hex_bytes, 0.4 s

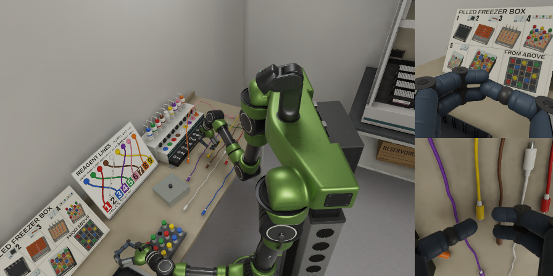R -81 1265 1326, 7 99 -14, 88 -13 -46, 16, tips 0 -16 127, 12 17 129, -12 17 129. L -460 1168 636, -100 2 8, 8 7 99, 0, tips 0 5 128, 12 -4 131, -12 -4 131. Base. Camera 2121, -5 67 74, 100 7 0

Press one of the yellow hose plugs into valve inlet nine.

76D7F384383D7D57EDD3680079383A8008488288008488288007FC7FE800800800FFF800800800800800800800800800800800800
